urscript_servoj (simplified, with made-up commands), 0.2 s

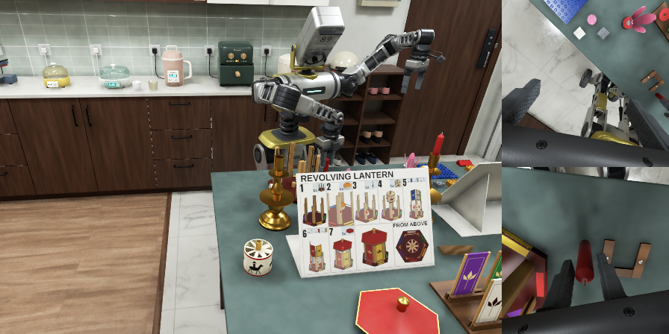R joints 103 14 -114 122 90 -66 103, 288 -18 77, 0 0 -100, -4 100 0, 30. L joints 8 122 18 108 -50 103 -140, 303 365 373, 0 0 -100, 25 -97 0, 110. Torso joints 389. Base. Camera 1336 -893 746, -79 39 -47, 42 90 3
right: servoj([1.8018, 0.2477, -1.9820, 2.1323, 1.5748, -1.1560, 1.7953])
right: rq_move(186)
left: servoj([0.1431, 2.1258, 0.3208, 1.8868, -0.8782, 1.7890, -2.4357])
left: rq_move(0)
set_torso([0.389])
set_base([0.000, 0.000, 0.0000])

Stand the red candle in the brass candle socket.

right: servoj([1.8023, 0.2473, -1.9824, 2.1327, 1.5739, -1.1555, 1.7960])
right: rq_move(220)
set_base([0.000, 0.000, -0.0003])
